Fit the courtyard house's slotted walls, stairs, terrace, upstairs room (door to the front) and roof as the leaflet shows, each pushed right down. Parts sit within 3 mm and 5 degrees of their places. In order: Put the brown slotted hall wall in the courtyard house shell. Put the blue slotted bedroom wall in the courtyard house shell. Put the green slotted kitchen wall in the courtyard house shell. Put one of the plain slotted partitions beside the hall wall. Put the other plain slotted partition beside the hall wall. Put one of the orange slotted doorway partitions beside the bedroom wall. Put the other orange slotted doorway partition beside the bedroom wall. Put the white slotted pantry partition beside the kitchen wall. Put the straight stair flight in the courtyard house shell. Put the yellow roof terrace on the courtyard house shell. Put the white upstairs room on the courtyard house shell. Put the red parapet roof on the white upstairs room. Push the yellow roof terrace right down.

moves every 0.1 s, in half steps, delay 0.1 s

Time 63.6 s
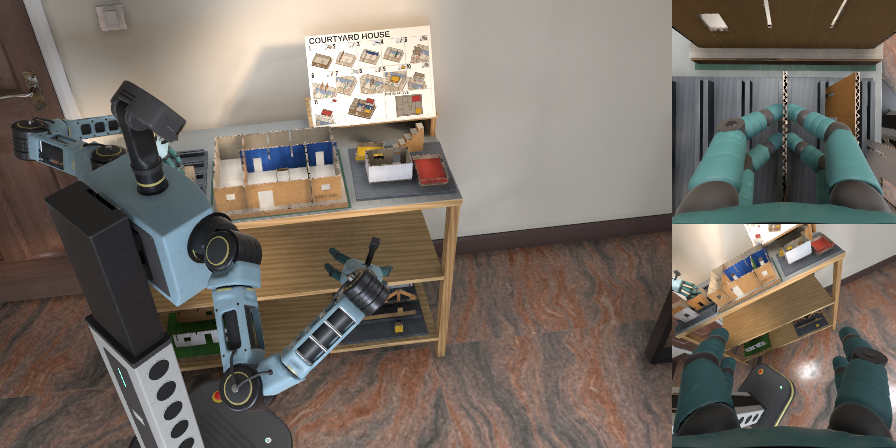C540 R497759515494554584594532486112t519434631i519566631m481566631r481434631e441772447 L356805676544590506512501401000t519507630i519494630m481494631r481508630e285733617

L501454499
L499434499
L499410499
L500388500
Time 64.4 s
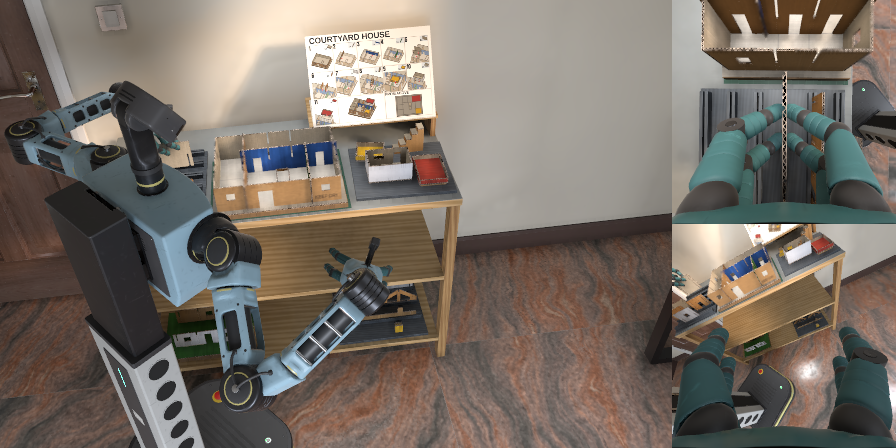C540 R497759515494554584594532486112t519434631i519566631m481566631r481434631e441772447 L357779676543590507512501401000t519507630i519494630m481495631r481508630e284732615

L611474525
L630500530501500501500
L635514530
L634516528503500500500
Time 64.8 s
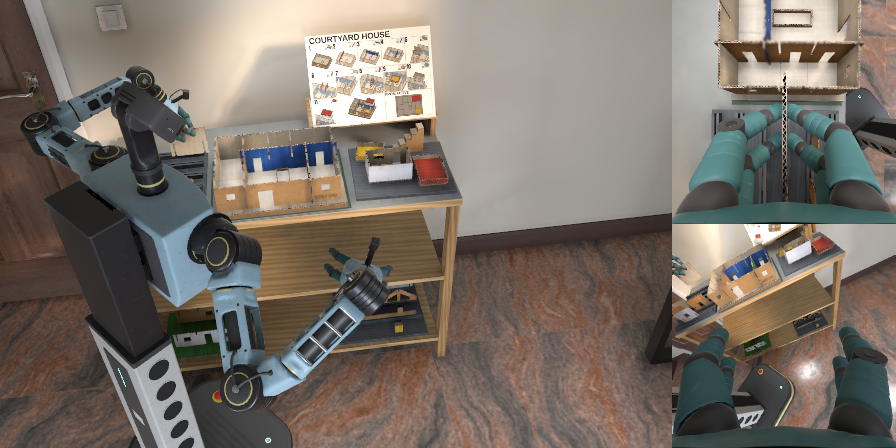C540 R497759515495554584594532486112t519434631i519566631m481566631r481434631e441772447 L376772681543590506512501401000t519507630i519494630m481495631r481508630e295734631

L626518525
L602514521
L573510512
L542506506
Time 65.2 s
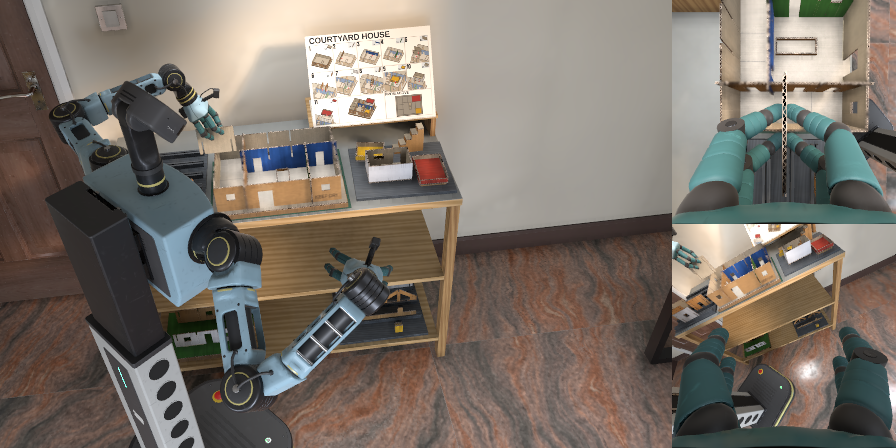C540 R497759515494554584594532486112t519434631i519566631m481566631r481434631e441772447 L395775685542590506512501401000t519507630i519494630m481495631r481508630e308735642

hold
hold
hold
L499500499501500499500
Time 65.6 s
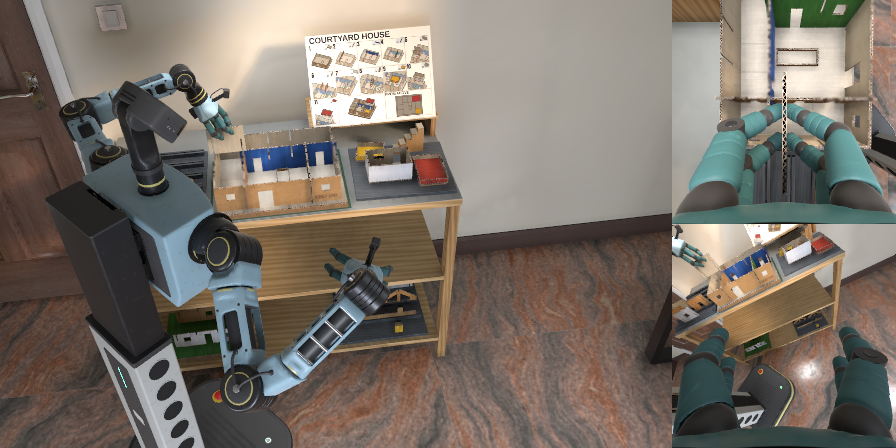C540 R497759515494554584594532486112t519434631i519566631m481566631r481434631e441772447 L398776686543590507512502401000t519507630i519494630m481495631r481508630e310735643

hold
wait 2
L497502500501500501500
L496504501
L497508500
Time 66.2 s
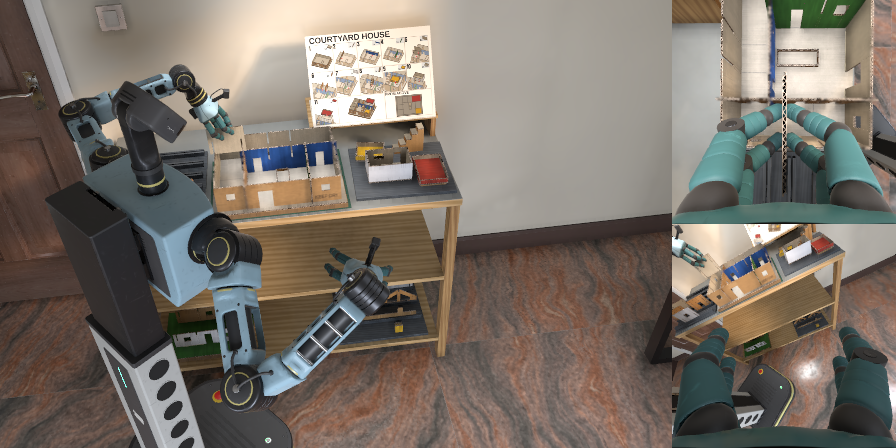C540 R497759515494554584594532486112t519434631i519566631m481566631r481434631e441772447 L398776686543590507512502401000t519507630i519494630m481495631r481508630e309735643

L497512500503500500500
L499514499
L499514499
L499514499
